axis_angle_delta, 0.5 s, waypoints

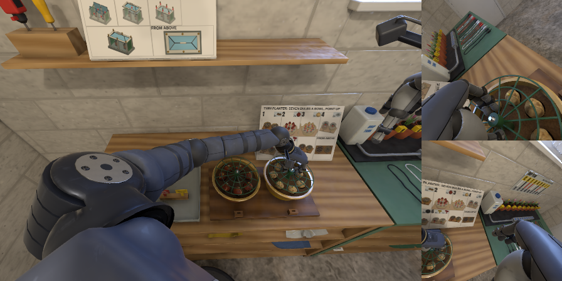R 553 -27 539, 0 0 -100, 100 0 0, 96, tips 15 -12 123, 21 106 124, 4 106 125, -13 107 122, -28 104 102. L 640 75 151, 2 -1 -100, -66 75 -2, 30, tips 15 -24 124, 24 -69 125, 6 -70 125, -10 -41 62, -22 -40 56. Base. Head 43 47. Camera 108 54 775, 49 46 -73, 68 -73 0

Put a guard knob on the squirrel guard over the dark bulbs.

right position: 0.0 0.0 0.0
left position: -0.7 2.1 3.7; rotation: -0.05 -0.05 1.00 7.1; gripper: 3.0; thumb: 0.0 0.0 0.0; index: 0.0 0.0 0.0; middle: 0.1 0.0 0.0; ring: 0.0 0.0 0.3; little: 0.0 0.0 0.2
base: 0.0 0.0 0.1
head: -0.2 0.0
